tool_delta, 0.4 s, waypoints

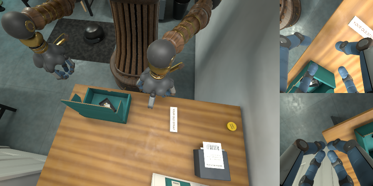R -398 593 368, 0 100 -1, 17 -1 -99, 15, tips 0 -17 179, 17 0 179, 0 17 179, -17 0 179. L 48 606 256, 0 100 0, 96 0 -28, 67, tips 0 42 179, 60 0 179, 0 -45 179, -60 0 179. Base. Camera 1531, -3 92 39, 100 4 0

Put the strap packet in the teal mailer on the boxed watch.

R500500500500500500499t500500500i500500501m500500500r499500500 L450590500500500550499t500501500i500500500m500500500r500500500 B500500500
